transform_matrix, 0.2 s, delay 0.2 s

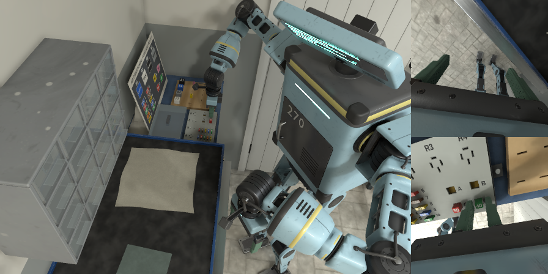R 187 -478 39, -1 1 -100, -51 -86 -1, 23. L 415 208 251, 0 0 -100, 0 -100 0, 110. Base. Camera 727 544 1098, -31 -61 -73, -91 41 5
right matrix: 0.863 -0.506 -0.007 0.187 -0.506 -0.863 0.011 -0.478 -0.012 -0.006 -1.000 0.039; gripper: 0.023
left matrix: 1.000 0.001 0.000 0.415 0.001 -1.000 0.000 0.208 0.000 0.000 -1.000 0.251; gripper: 0.110
base: 0.000 0.000 0.000

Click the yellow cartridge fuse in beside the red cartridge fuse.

right matrix: 0.862 -0.506 -0.007 0.195 -0.506 -0.862 0.012 -0.528 -0.012 -0.006 -1.000 0.059; gripper: 0.026
